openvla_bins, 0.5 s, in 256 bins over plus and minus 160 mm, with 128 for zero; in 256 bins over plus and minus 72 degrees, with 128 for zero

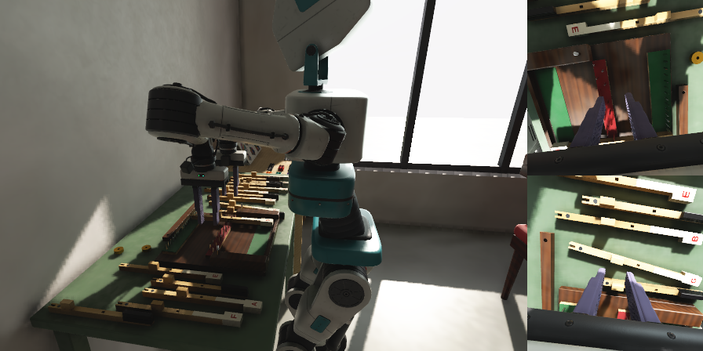R -132 66 1127, 0 94 34, 98 6 -16, 36. L -167 135 870, 1 94 34, -98 -5 17, 36. Base. Camera 525, -1 -94 -34

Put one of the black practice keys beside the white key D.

148 96 214 128 128 128 72 144 97 214 128 128 128 72 128 128 128
